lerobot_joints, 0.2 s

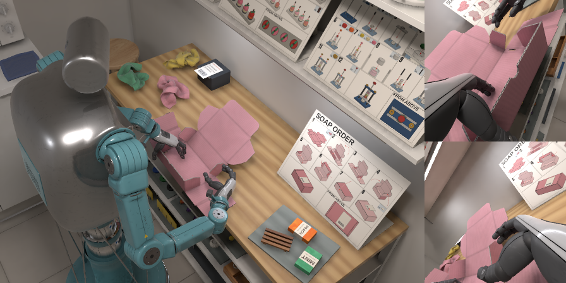R joints -7 20 -1 92 111 -44 -10, 414 -162 891, 12 99 -10, 99 -12 -5, 62, tips 15 8 124, 21 86 125, 4 86 125. L joints 16 25 -55 118 5 -76 35, 342 57 821, -6 3 -100, -90 43 7, 96, tips 16 8 123, 21 -106 124, 4 -106 125. Torso joints 362. Base. Camera -255 -1020 2170, 42 56 -72, 81 -58 2
{"right_j1.pos": -7.4, "right_j2.pos": 19.9, "right_j3.pos": -1.2, "right_j4.pos": 92.4, "right_j5.pos": 111.1, "right_j6.pos": -43.7, "right_j7.pos": -9.6, "right_grip.pos": 65, "right_thumb_x.pos": 14.9, "right_thumb_y.pos": 8.3, "right_thumb_z.pos": 124.3, "right_index_x.pos": 21.2, "right_index_y.pos": 85.6, "right_index_z.pos": 125.4, "right_middle_x.pos": 4.1, "right_middle_y.pos": 85.6, "right_middle_z.pos": 125.4, "left_j1.pos": 16.1, "left_j2.pos": 24.8, "left_j3.pos": -54.8, "left_j4.pos": 118.0, "left_j5.pos": 4.6, "left_j6.pos": -75.6, "left_j7.pos": 35.4, "left_grip.pos": 100, "left_thumb_x.pos": 15.7, "left_thumb_y.pos": 7.7, "left_thumb_z.pos": 123.0, "left_index_x.pos": 20.9, "left_index_y.pos": -106.0, "left_index_z.pos": 124.1, "left_middle_x.pos": 4.1, "left_middle_y.pos": -106.4, "left_middle_z.pos": 125.0, "t1.pos": 362.1, "forward.pos": 0.0, "left.pos": 0.0, "turn_left.pos": 0.0}

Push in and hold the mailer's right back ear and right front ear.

{"right_j1.pos": -3.8, "right_j2.pos": 18.1, "right_j3.pos": -3.9, "right_j4.pos": 89.9, "right_j5.pos": 108.9, "right_j6.pos": -42.0, "right_j7.pos": -9.0, "right_grip.pos": 60, "right_thumb_x.pos": 14.9, "right_thumb_y.pos": 13.9, "right_thumb_z.pos": 124.3, "right_index_x.pos": 21.2, "right_index_y.pos": 82.1, "right_index_z.pos": 125.3, "right_middle_x.pos": 4.1, "right_middle_y.pos": 84.6, "right_middle_z.pos": 125.4, "left_j1.pos": 16.7, "left_j2.pos": 24.5, "left_j3.pos": -54.8, "left_j4.pos": 116.1, "left_j5.pos": 6.9, "left_j6.pos": -75.5, "left_j7.pos": 34.5, "left_grip.pos": 100, "left_thumb_x.pos": 15.4, "left_thumb_y.pos": 6.5, "left_thumb_z.pos": 123.9, "left_index_x.pos": 20.9, "left_index_y.pos": -106.0, "left_index_z.pos": 124.2, "left_middle_x.pos": 6.0, "left_middle_y.pos": -110.3, "left_middle_z.pos": 125.2, "t1.pos": 361.7, "forward.pos": 0.1, "left.pos": -0.1, "turn_left.pos": 0.0}
